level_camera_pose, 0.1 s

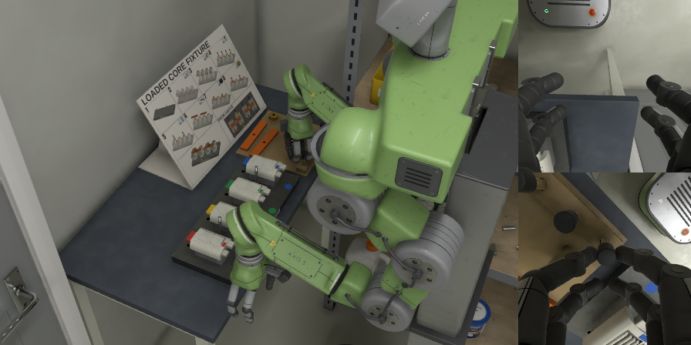R 86 1293 1383, 0 100 0, 31 0 -95, 15, tips 18 -13 147, 18 17 147, -18 11 147, -18 -10 147. L -38 1251 870, 0 100 -1, -45 0 -90, 80, tips 19 48 146, 18 -48 146, -18 -48 146, -18 48 147. Base. Camera 1355, -1 70 71, 100 2 0
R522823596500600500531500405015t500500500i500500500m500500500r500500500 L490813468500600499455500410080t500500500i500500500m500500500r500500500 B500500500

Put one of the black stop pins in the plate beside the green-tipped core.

R522823596500600500531500405017t500498500i500501500m500494500r500504500 Li500499500m500499500
